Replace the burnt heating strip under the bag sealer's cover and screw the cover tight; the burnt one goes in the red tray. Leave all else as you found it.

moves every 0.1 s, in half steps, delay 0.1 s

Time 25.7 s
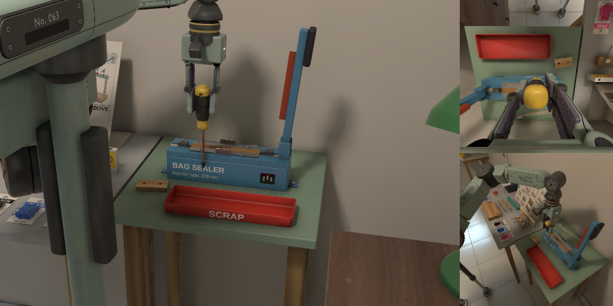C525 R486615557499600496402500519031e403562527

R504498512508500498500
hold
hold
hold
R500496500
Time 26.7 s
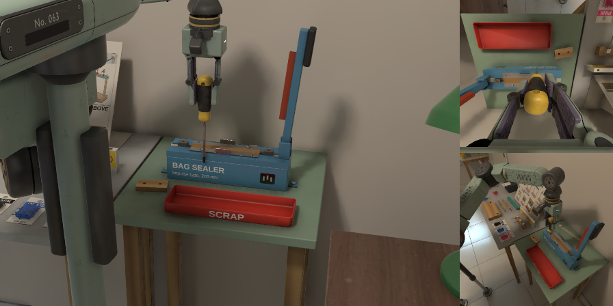C525 R487610558500600502402500521030e402561526

R500468512498538502500
R501474520500552500500
R501484528500558500500
R501490530500554500500
R499494526500540502500
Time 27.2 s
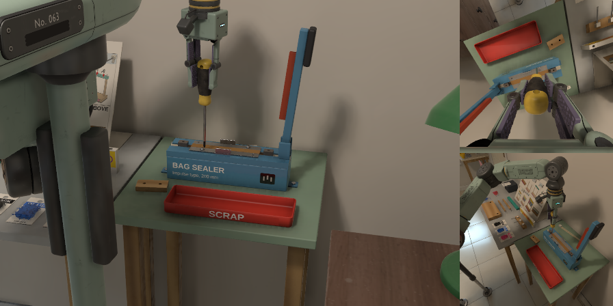C525 R486603563500600500419500559030e406564529

R499498520500524502500
R500498512
hold
hold
hold
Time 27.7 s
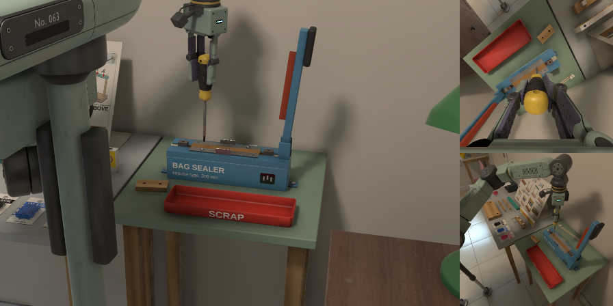C525 R486602567500600500429500571030e407565530

hold
R500500500500502500500
hold
hold
R496506494500500498500
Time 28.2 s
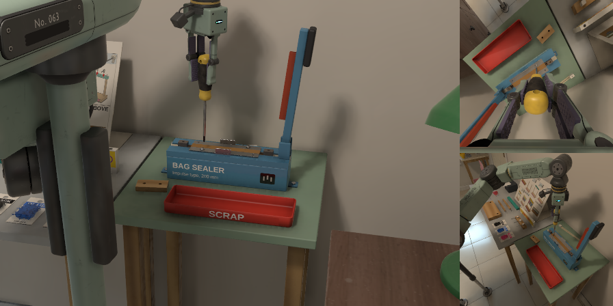C525 R486602567500600500430500571030e407565530

R490512488
R492512492
R498510498
R500512500498500500500
R500514500498492500500
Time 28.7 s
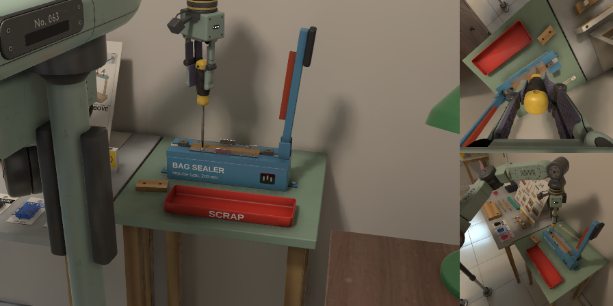C525 R485605565501600500430500571030e405566529

R500510500500452500500
R502508498500410500500
R504508500500392500500e498468486
R504508500500388500500e500472488
R504506500500386500500e502494498
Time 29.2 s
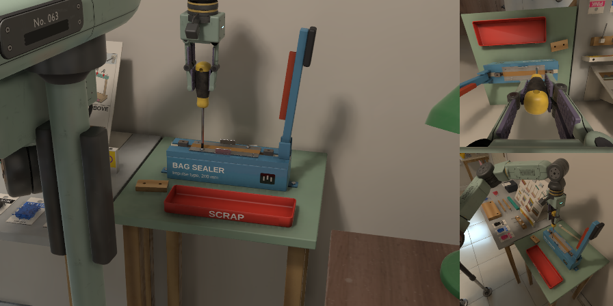C525 R486606565500600500400500503030e405561527

R504506502500388500500
R504506502500384500500e504504502
R504506502500386498500
R502506504500388498500e502506504
R502506504500388498500e502506504
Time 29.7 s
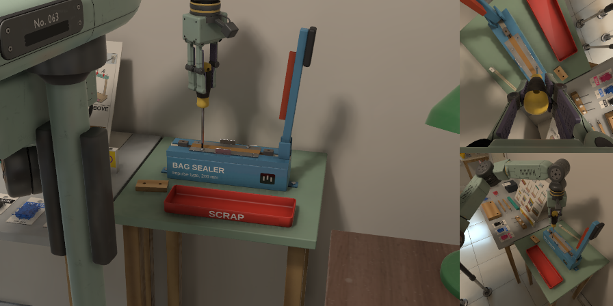C525 R486606565500600501447501415030e406561527

R502506504500386500500e504504502
R502506504500388500500e502506502
R500506504500386498500
R498506504500386498500e498502502
R498506504500388500500
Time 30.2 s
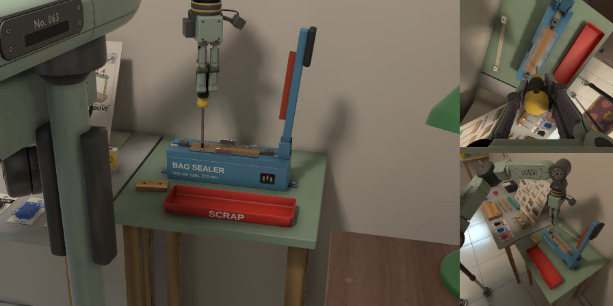C525 R486606566499600500548501412030e407560528

R500506504500386500500e500506502
R498506502500388500500e498508502
R498506502500384500500e496502500
R496506502500388498500e494506502
R496506500500386500500
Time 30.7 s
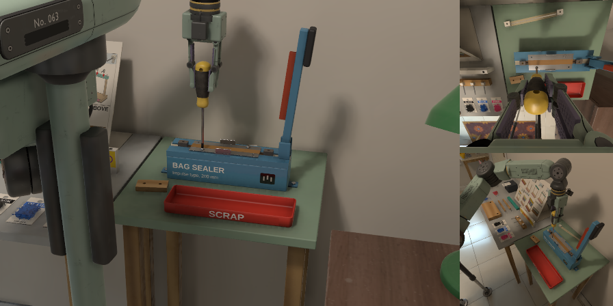C525 R486606566499600499600501498030e406561528

R498506500500386500500e494506500
R498506498500386500500e494504500
R498506498500388500500e494508502
R498506498500394500500e492506500
R498506500500434500500
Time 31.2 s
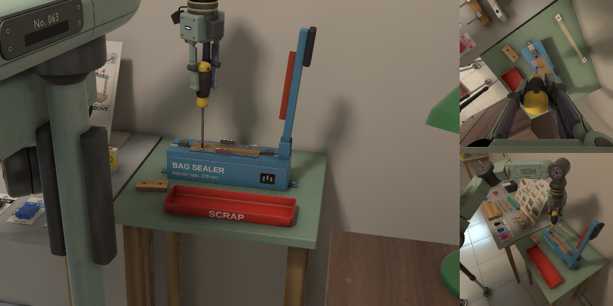C525 R485606566500600499553501585030e405561527

hold
R500506500500496500500
hold
R500504500
R500496500
R500488500500508500500
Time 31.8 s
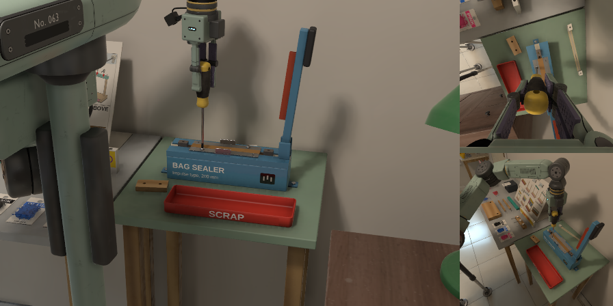C525 R485606566500600499543501590030e405560527

R502486502500548500500
R502492502500592500500
R504500504500610500500
R504502504500616500500
R504500500500616500500
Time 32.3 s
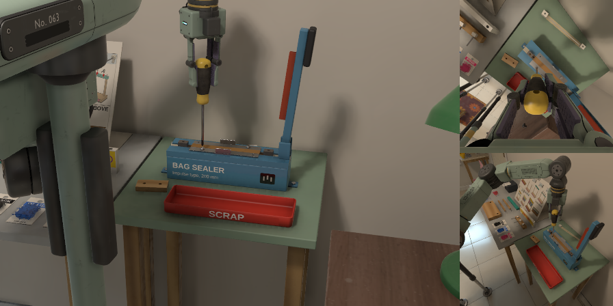C525 R485604567500600499594501534030e407565530

R504498500500614500500
R504500500500616500500
R504500498500614500500e502502502
R502500496500614500500
R502498496500616500500e502498500
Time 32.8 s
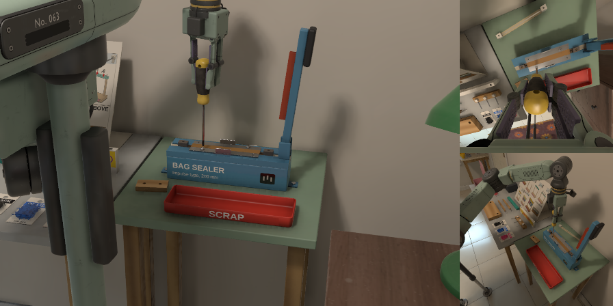C525 R486604566499600500574501433030e408569532

R502502498500616500500e498496498
R502500498500616500500
R500498496500616500500e496500498
R500500496500616500500e494496496
R498500496500616500500
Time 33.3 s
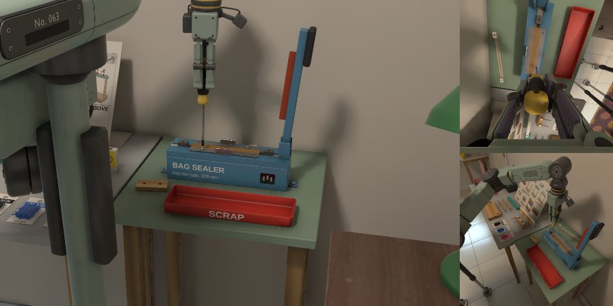C525 R487604565500600501476501403030e407568531

R498500496500616500500e496500500
R498500498500616500500e496498498
R498498498500614500500e496502500
R496500500500614500500e496496498
R496500500500614500500
